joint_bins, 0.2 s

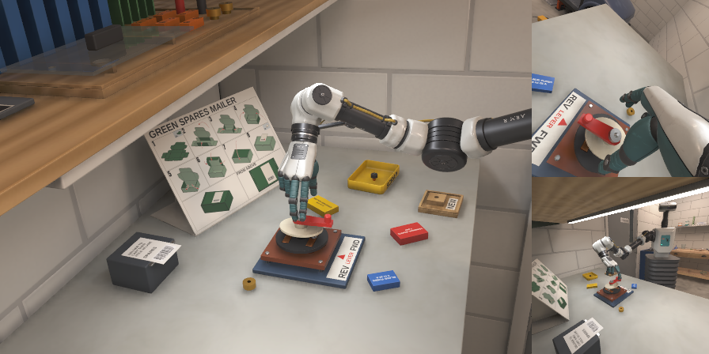R joints 42 46 73 74 -101 -58, 505 -464 1008, 0 2 -100, 55 83 2, 96, tips 15 -12 123, 23 106 124, 6 106 125, -10 40 66, -21 39 59. Torso joints 377. Base. Camera 795 572 1620, -17 -88 -45, -97 23 -8

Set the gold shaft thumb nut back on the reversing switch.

129 123 131 118 134 140 224 128 140 130 129 121 129 128 121 128 128 128 128 128 128 128 128 128 128 128
